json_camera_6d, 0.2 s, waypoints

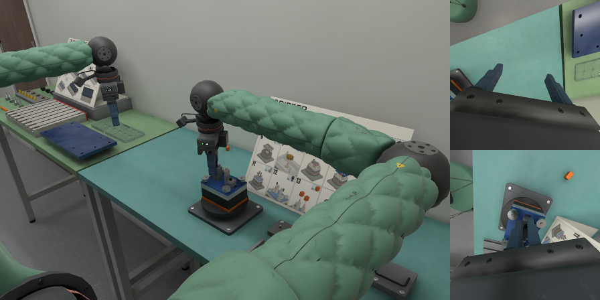R -32 53 1002, 6 89 46, 20 -46 86, 12. L -356 -108 1169, 5 89 46, -29 -43 86, 88. Camera 1487, -5 -89 -46
{"right": {"position": [-0.032, 0.053, 1.002], "rotation": [-0.978, -0.043, 0.202, 0.199, -0.463, 0.864], "gripper": 0.012}, "left": {"position": [-0.356, -0.108, 1.169], "rotation": [-0.956, 0.178, -0.234, -0.290, -0.426, 0.857], "gripper": 0.088}}

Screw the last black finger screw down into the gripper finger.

{"right": {"position": [-0.032, 0.053, 1.003], "rotation": [-0.981, -0.037, 0.190, 0.186, -0.462, 0.867], "gripper": 0.000}, "left": {"position": [-0.356, -0.108, 1.169], "rotation": [-0.956, 0.178, -0.234, -0.289, -0.426, 0.857], "gripper": 0.088}}
